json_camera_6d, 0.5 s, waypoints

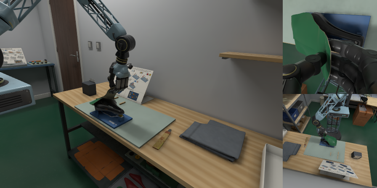R -159 -29 868, -29 80 52, 71 55 -45, 0, tips 0 -17 177, 30 4 174, 0 5 174, -30 4 173. Base. Camera 514, 4 -93 -36
{"arm": {"position": [-0.159, -0.029, 0.868], "rotation": [0.646, -0.238, 0.725, 0.706, 0.547, -0.449], "gripper": 0.000, "thumb": [0.000, -0.017, 0.177], "index": [0.030, 0.004, 0.174], "middle": [0.000, 0.005, 0.174], "ring": [-0.030, 0.004, 0.173]}, "base": [0.000, 0.000, 0.000]}

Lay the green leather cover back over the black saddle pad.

{"arm": {"position": [-0.125, 0.040, 0.862], "rotation": [0.644, -0.239, 0.727, 0.641, 0.687, -0.342], "gripper": 0.000, "thumb": [0.000, -0.012, 0.176], "index": [0.030, 0.004, 0.175], "middle": [0.000, -0.003, 0.170], "ring": [-0.030, 0.005, 0.174]}, "base": [0.000, 0.000, 0.000]}
